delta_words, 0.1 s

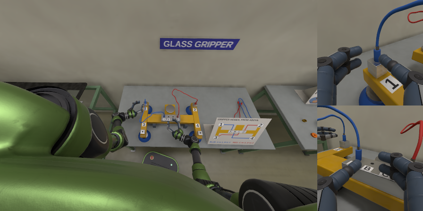R 107 848 326, -42 -2 91, 90 -17 41, 28, tips 0 -23 146, 12 22 146, -12 22 146. L -168 844 495, 59 -1 81, 80 14 -58, 28, tips 0 23 145, 12 -21 146, -12 -22 146. Base. Camera 1820, 0 87 49, 100 0 0

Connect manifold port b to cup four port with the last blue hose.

R right 78 up 13 near 37 tipnear 2 cw 2 tipleft 1 open 1t500500500i500501500m500500500 L left 35 up 16 away 1 tipaway 1 ccw 1 open 1t500500500i500500500m500500500 B500500500
